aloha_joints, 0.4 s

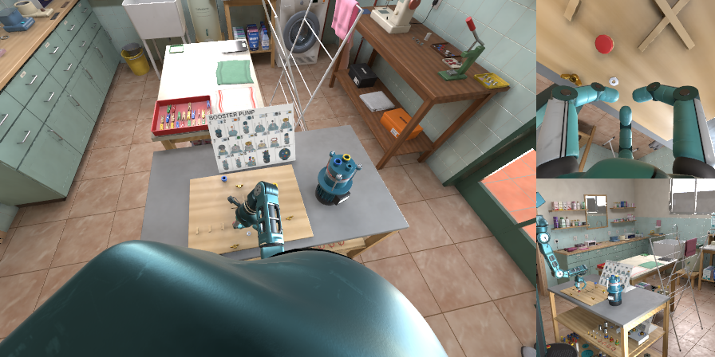R joints -40 10 83 39 -103 80, 297 270 73, 0 0 -100, 83 -56 0, 23, tips 0 -20 136, 17 10 136, -17 10 136. Torso joints 798. Base. Head 34 57. Camera 88 39 900, 45 31 -84, 56 -83 0
[-0.699, 0.179, 1.453, 0.682, -1.797, 1.389, 0.16, 0.000, -0.020, 0.136, 0.017, 0.010, 0.136, -0.017, 0.010, 0.136, 0.798, 0.000, 0.000, 0.000, 0.600, 0.999]

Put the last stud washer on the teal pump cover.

[-0.740, 0.157, 1.363, 0.665, -1.754, 1.258, 0.15, 0.000, -0.020, 0.136, 0.017, 0.010, 0.136, -0.016, 0.010, 0.136, 0.799, 0.000, 0.000, 0.000, 0.599, 0.999]
